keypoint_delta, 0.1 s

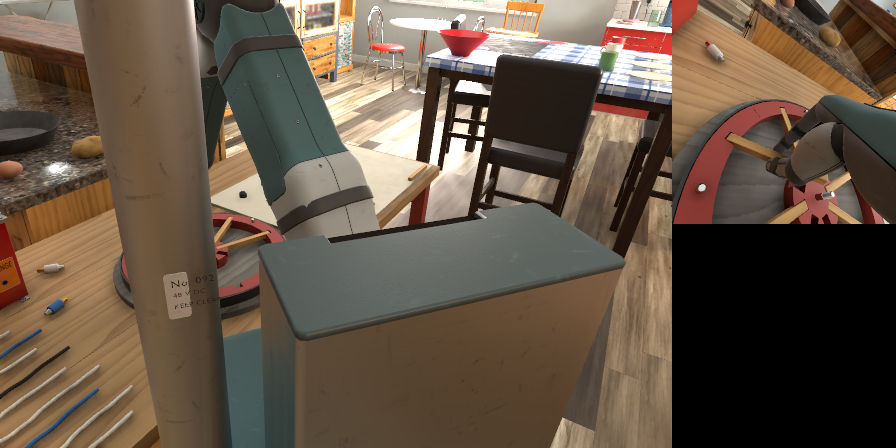R -327 552 835, -5 100 -2, -56 -1 83, 1, tips 16 34 124, 16 56 126, 6 45 63. Base. Camera 617, 2 49 87, 100 -5 0

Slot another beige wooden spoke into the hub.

R502512501497500504502500496t501507498i501492497m500500500 B500500500
